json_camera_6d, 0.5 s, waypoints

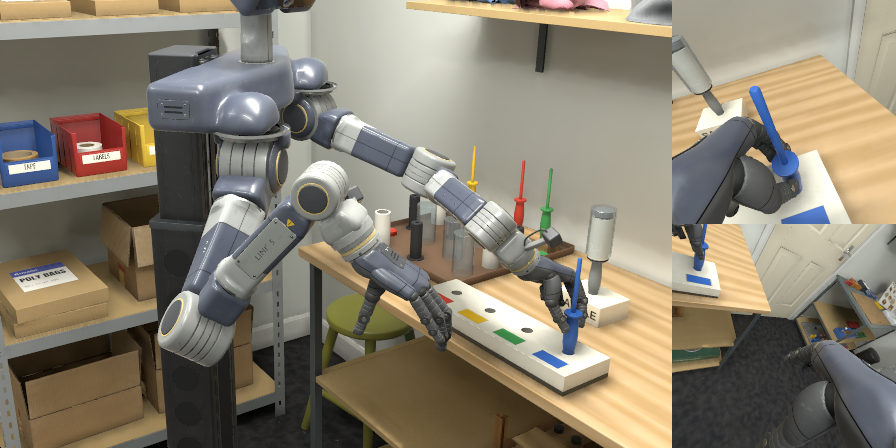R 91 152 1094, -1 94 34, 98 7 -17, 96, tips 15 -12 123, 21 106 124, 4 106 125, -13 107 122, -28 104 102. L 418 176 1374, 26 97 2, -80 23 -56, 16, tips 15 -31 124, 24 -62 125, 5 -62 125, -10 -43 56, -22 -42 51. Base. Camera 731, 1 -94 -34
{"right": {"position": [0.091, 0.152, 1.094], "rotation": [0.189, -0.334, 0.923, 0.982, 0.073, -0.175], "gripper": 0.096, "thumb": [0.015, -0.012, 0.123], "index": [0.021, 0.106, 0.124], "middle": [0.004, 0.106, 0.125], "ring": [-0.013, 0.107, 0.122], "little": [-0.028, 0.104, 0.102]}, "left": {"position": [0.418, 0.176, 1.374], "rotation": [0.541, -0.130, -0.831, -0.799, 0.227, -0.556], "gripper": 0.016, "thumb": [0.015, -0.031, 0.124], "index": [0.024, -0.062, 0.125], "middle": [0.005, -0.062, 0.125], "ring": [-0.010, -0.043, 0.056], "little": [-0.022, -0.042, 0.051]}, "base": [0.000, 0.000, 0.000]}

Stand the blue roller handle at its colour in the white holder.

{"right": {"position": [0.091, 0.153, 1.094], "rotation": [0.189, -0.335, 0.923, 0.982, 0.073, -0.174], "gripper": 0.096, "thumb": [0.015, -0.012, 0.123], "index": [0.021, 0.106, 0.124], "middle": [0.004, 0.106, 0.125], "ring": [-0.013, 0.107, 0.122], "little": [-0.028, 0.104, 0.102]}, "left": {"position": [0.418, 0.177, 1.375], "rotation": [0.542, -0.130, -0.831, -0.799, 0.227, -0.557], "gripper": 0.021, "thumb": [0.016, -0.028, 0.124], "index": [0.024, -0.065, 0.125], "middle": [0.005, -0.065, 0.125], "ring": [-0.010, -0.043, 0.056], "little": [-0.021, -0.041, 0.051]}, "base": [0.000, 0.000, 0.000]}
